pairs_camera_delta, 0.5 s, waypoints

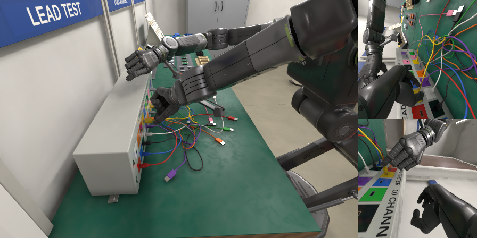R -175 -127 612, -82 57 -6, 20 20 -96, 6, tips 17 31 106, 18 62 108, 6 43 74, -10 40 66, -21 39 59. L -70 -1 596, -63 65 42, 3 56 -83, 6, tips 15 -32 124, 15 -61 126, 7 -44 74, -10 -41 66, -22 -39 60. Base. Camera 431, -2 -83 -56

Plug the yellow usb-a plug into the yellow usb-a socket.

R: position x=+0 y=+0 z=+0 grip=-1 thumb thumb_x=+0 thumb_y=-1 thumb_z=+0 index index_x=+0 index_y=+0 index_z=+0 middle middle_x=+0 middle_y=+0 middle_z=+0 ring ring_x=+0 ring_y=+0 ring_z=+0 little little_x=+0 little_y=+0 little_z=+0 | L: position x=-2 y=+1 z=+0 grip=-5 thumb thumb_x=+0 thumb_y=-7 thumb_z=+0 index index_x=+2 index_y=+11 index_z=-1 middle middle_x=+0 middle_y=+0 middle_z=+0 ring ring_x=+0 ring_y=+0 ring_z=+0 little little_x=+0 little_y=+0 little_z=+0 | base forward=+0 left=+0 turn_left=+0.0
